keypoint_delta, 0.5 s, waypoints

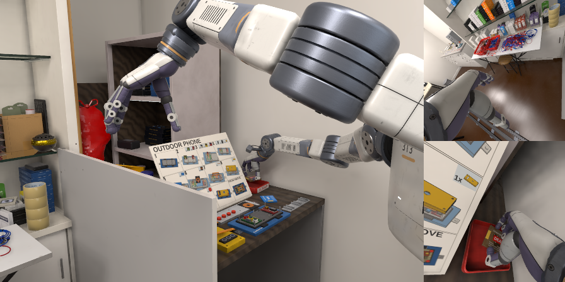R 171 447 1446, -7 100 5, -50 -8 86, 31, tips 15 15 112, 16 78 112, 7 45 62, -10 43 56, -22 42 51. L -128 87 623, 0 100 0, 100 0 1, 96, tips 15 12 123, 21 -106 124, 4 -106 125, -13 -107 122, -28 -104 102. Base. Camera 1311, 0 18 98, 100 1 0

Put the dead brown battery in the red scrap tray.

R498502503492499516508501488t500507499i501493498m500500501r500499500l501499501 L501500500500501501500501501 B500500500
